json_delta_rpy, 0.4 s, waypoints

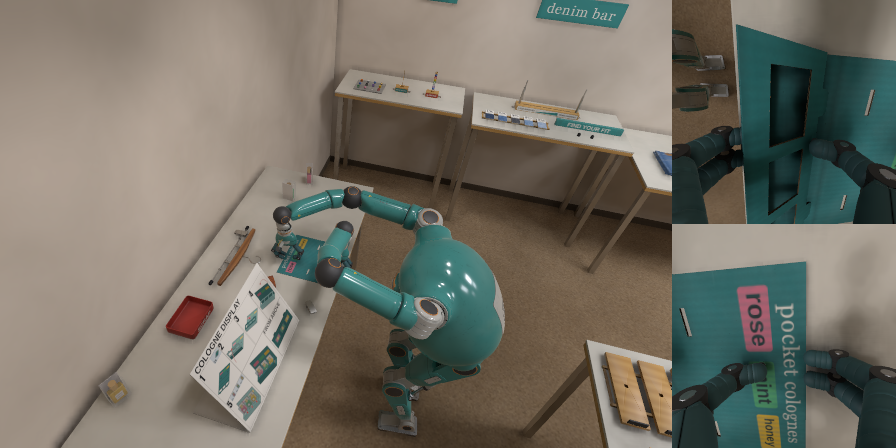R 629 -106 3, -11 1 -99, 99 -7 -11, 35, tips 0 -25 130, 12 27 131, -12 27 131. L 434 -86 9, 14 0 -99, 99 -7 14, 48, tips 0 33 131, 12 -32 131, -12 -32 131. Base. Camera 247 1063 1307, 12 -73 -67, -98 -21 6

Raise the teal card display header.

{"right": {"position": {"x": -4.1, "y": 0.4, "z": -4.0}, "rotation": {"roll": 0.0, "pitch": 0.1, "yaw": -0.3}, "grip": 0.13, "thumb": {"thumb_x": 0.0, "thumb_y": 1.4, "thumb_z": -0.4}, "index": {"index_x": 0.0, "index_y": -9.7, "index_z": -2.1}, "middle": {"middle_x": 0.0, "middle_y": -9.7, "middle_z": -2.1}}, "left": {"position": {"x": 2.0, "y": 0.3, "z": -2.2}, "rotation": {"roll": 0.1, "pitch": 0.1, "yaw": 0.1}, "grip": 0.26, "thumb": {"thumb_x": 0.0, "thumb_y": -0.9, "thumb_z": 0.3}, "index": {"index_x": 0.0, "index_y": 3.1, "index_z": -0.7}, "middle": {"middle_x": 0.0, "middle_y": 4.6, "middle_z": -0.6}}, "base": {"forward": -0.3, "left": -0.4, "turn_left": 0.0}}
